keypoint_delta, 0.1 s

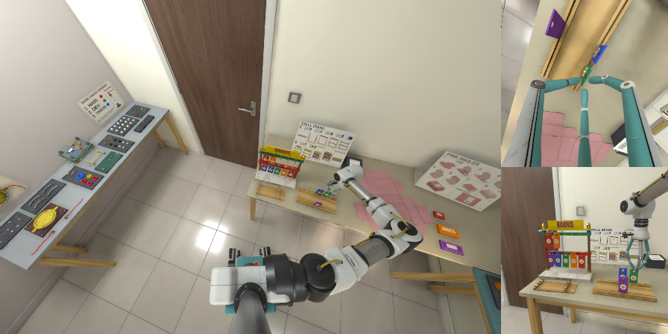R 562 1087 469, 1 100 4, 33 -4 94, 21, tips 0 -17 200, 15 8 200, -14 9 200. Base. Camera 1196, -1 85 53, 100 1 0

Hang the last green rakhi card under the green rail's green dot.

R500510500499501496502500505t500500500i499500500m500500500
